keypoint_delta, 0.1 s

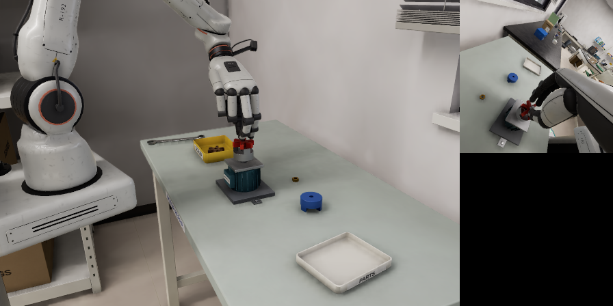R 23 340 1011, 1 100 -5, 37 -5 -93, 17, tips 21 47 176, 34 86 178, 9 86 178, -14 57 93, -31 56 84. Camera 1314, -1 37 93, 100 4 0

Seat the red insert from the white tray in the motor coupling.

R499504500499499504502499496t500500500i500500500m500500500r500500500l501500500
